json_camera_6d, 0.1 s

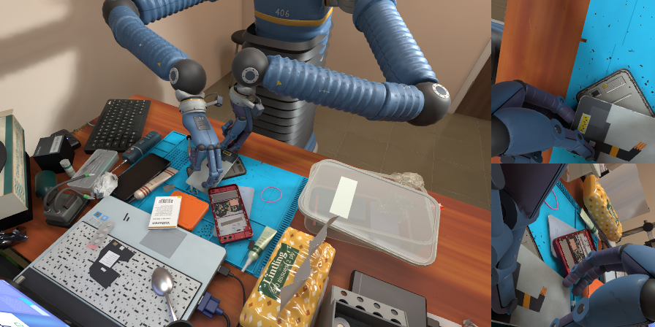R -116 24 694, -23 85 47, 57 51 -64, 67, tips 15 1 143, 24 83 143, 6 83 142, -9 32 71. L -77 -39 745, -68 71 20, -49 -23 -84, 3, tips 15 -39 143, 23 -57 142, 6 -57 142, -9 -36 58. Camera 521, 1 -72 -69
{"right": {"position": [-0.116, 0.024, 0.694], "rotation": [0.791, -0.125, 0.599, 0.570, 0.510, -0.644], "gripper": 0.067, "thumb": [0.015, 0.001, 0.143], "index": [0.024, 0.083, 0.143], "middle": [0.006, 0.083, 0.142], "ring": [-0.009, 0.032, 0.071]}, "left": {"position": [-0.077, -0.039, 0.745], "rotation": [0.550, 0.671, -0.497, -0.487, -0.225, -0.844], "gripper": 0.003, "thumb": [0.015, -0.039, 0.143], "index": [0.023, -0.057, 0.142], "middle": [0.006, -0.057, 0.142], "ring": [-0.009, -0.036, 0.058]}}

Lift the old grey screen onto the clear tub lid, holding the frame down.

{"right": {"position": [-0.118, 0.022, 0.694], "rotation": [0.813, -0.116, 0.571, 0.561, 0.421, -0.713], "gripper": 0.067, "thumb": [0.015, 0.000, 0.142], "index": [0.025, 0.084, 0.143], "middle": [0.006, 0.083, 0.142], "ring": [-0.008, 0.032, 0.071]}, "left": {"position": [-0.077, -0.039, 0.745], "rotation": [0.551, 0.671, -0.497, -0.489, -0.223, -0.843], "gripper": 0.000, "thumb": [0.016, -0.048, 0.143], "index": [0.023, -0.053, 0.140], "middle": [0.006, -0.053, 0.140], "ring": [-0.009, -0.036, 0.058]}}
